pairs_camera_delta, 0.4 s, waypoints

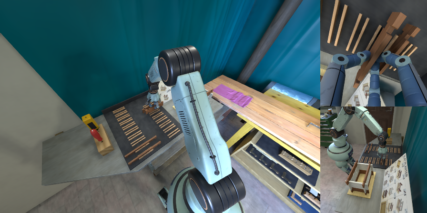R -46 0 835, 0 68 73, -57 -60 56, 3, tips 0 -14 145, 6 5 143, -3 5 144. Base. Head -36 47. Camera 691, 0 -68 -73

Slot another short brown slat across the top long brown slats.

position x=+82 y=-80 z=-83 rotation rx=+0.0 ry=+16.2 rz=+17.8 grip=+21 thumb thumb_x=+0 thumb_y=+25 thumb_z=-16 index index_x=-26 index_y=-17 index_z=-23 middle middle_x=+26 middle_y=-18 middle_z=-25 | base forward=+0 left=+0 turn_left=+0.0
